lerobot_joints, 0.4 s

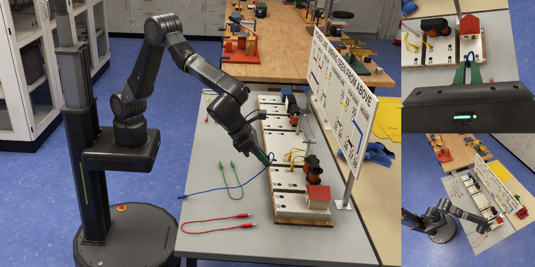R joints 41 41 61 35 53 -59, 602 -414 204, 64 5 -77, 4 -100 -3, 11. Torso joints 425. Base. Camera 460 -1435 854, -6 87 -49, 100 7 2
{"j1.pos": 41.4, "j2.pos": 41.4, "j3.pos": 61.3, "j4.pos": 35.0, "j5.pos": 52.8, "j6.pos": -58.5, "grip.pos": 10, "t1.pos": 424.9, "forward.pos": 0.0, "left.pos": 0.0, "turn_left.pos": 0.0}

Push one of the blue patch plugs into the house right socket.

{"j1.pos": 39.1, "j2.pos": 52.4, "j3.pos": 53.6, "j4.pos": 35.8, "j5.pos": 46.2, "j6.pos": -58.6, "grip.pos": 0, "t1.pos": 425.0, "forward.pos": 0.0, "left.pos": 0.0, "turn_left.pos": 0.0}
